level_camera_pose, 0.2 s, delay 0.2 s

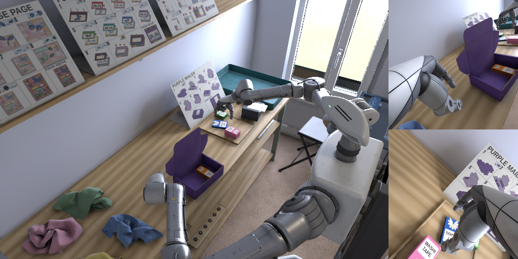R 161 1042 1442, -1 100 -1, -91 0 40, 51, tips 11 5 134, 16 97 136, 7 47 80, -11 43 71. L -127 997 852, 24 93 29, 41 18 -90, 17, tips 15 -28 134, 17 -74 135, 7 -47 80, -11 -43 71. Base. Camera 1172, -1 62 78, 100 1 0
R540761611499600499409500540051t500500500i500500500m500500500r500500500 L468749463524593529541518410017t500500500i500500500m500500500r500500500 B500500500

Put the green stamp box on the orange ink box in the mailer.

R541762642499600501420498560050m499501499 Li500501500
